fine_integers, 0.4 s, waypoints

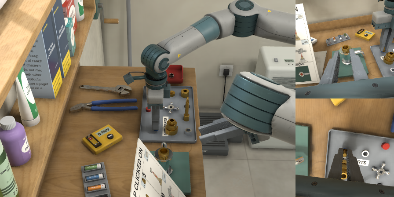R 732 -112 881, 0 0 -100, 16 -99 0, 10. L 566 44 1010, 90 14 -42, 16 -99 0, 26. Base. Camera 554 853 1775, 16 -76 -62, -98 -20 -1
73162,-11246,88068,31301,2451,1,1047,56605,4399,100990,-25740,-2050,-16413,2625,0,0,0

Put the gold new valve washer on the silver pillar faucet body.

71887,-7313,96838,31296,2446,7,0,56576,4404,101008,-25739,-2053,-16419,2625,-2,16,3
